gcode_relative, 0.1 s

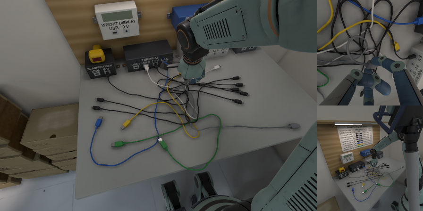R 433 -33 924, 24 -19 -95, 69 -66 30, 22, tips 0 29 102, 14 3 146, -14 2 145. Base. Head -15 56. Camera 55 192 1371, 54 -14 -83, -26 -97 0

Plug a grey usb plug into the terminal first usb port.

G91 G1 X16.4 Y20.6 Z0.6 A-0.6 B-1.3 C5.4 S7.6
